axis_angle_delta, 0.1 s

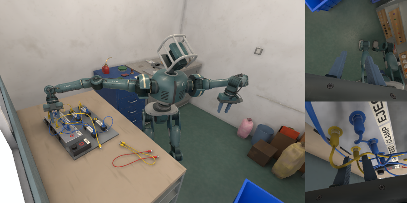R 141 -804 91, 56 13 -82, -26 96 -3, 24. L 363 262 257, -2 -2 -100, -17 -99 3, 40. Base. Camera 1095 -415 817, -82 23 -52, 21 97 8

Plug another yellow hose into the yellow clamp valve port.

right position: -1.1 0.0 2.7; rotation: -0.56 -0.10 0.82 4.9
left position: 0.0 0.0 0.0
base: 0.0 0.0 0.0
